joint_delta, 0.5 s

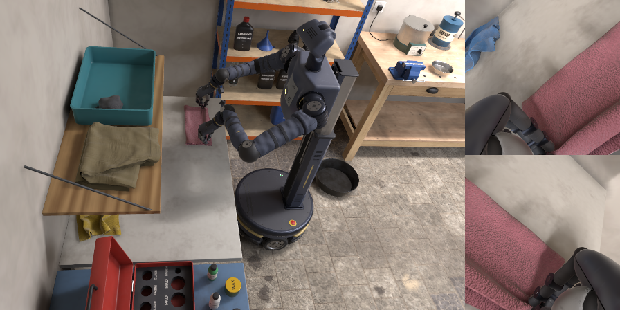R joints 24 43 -35 113 30 -79 39, 509 -231 836, -8 0 -100, 100 5 -8, 0, tips 14 38 126, 22 50 126, 4 52 126, -13 47 122, -27 49 110. L joints 69 25 -94 105 36 -79 86, 505 31 835, -8 0 -100, -100 2 8, 0, tips 14 -36 125, 19 -51 126, 5 -50 125, -12 -46 122, -28 -49 109. Torso joints 695. Base. Camera 680 1384 2204, -16 -66 -73, -99 10 13

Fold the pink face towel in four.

R457511502516447556519500t503527489i498485494m501493497r500501500l500501500 L478502480516423500538500t503476491i501515495m500504498r500500500l500500500 B500500500
